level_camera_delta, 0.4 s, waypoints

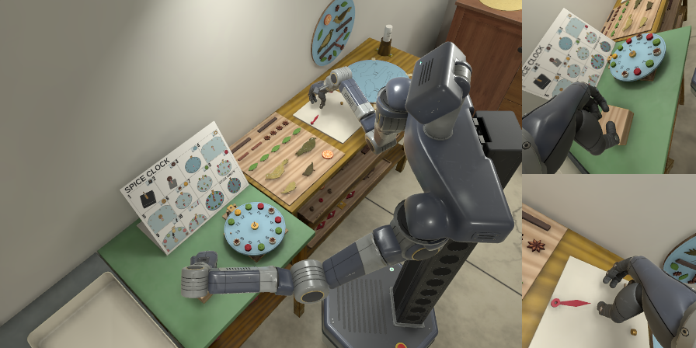R 174 1235 1402, 0 100 -1, -56 1 83, 34, tips 15 22 124, 24 71 125, 6 71 125, -10 40 66, -22 39 60. L -216 1139 541, 0 100 0, 6 0 -100, 9, tips 17 -30 106, 18 -64 108, 7 -44 74, -10 -40 66, -21 -39 60. Base. Camera 1296, -5 77 63, 100 7 0

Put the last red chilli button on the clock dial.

R578509644501526500500t500500500i500500500m500500500r500500500l500500500 L500500500500500500501t500500500i500500500m500500500r500500500l500500500 B500500500
